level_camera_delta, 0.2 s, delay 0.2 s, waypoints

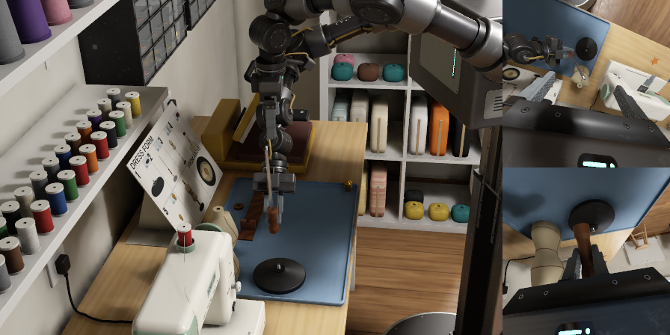R 6 1027 1523, -9 76 -65, 99 1 -13, 21. L 16 703 1446, 0 100 0, -9 0 -100, 110. Base. Camera 1167, -2 50 87, 100 5 0

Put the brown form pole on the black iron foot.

R510527423468497504479 L501500499501500500500 B500500500
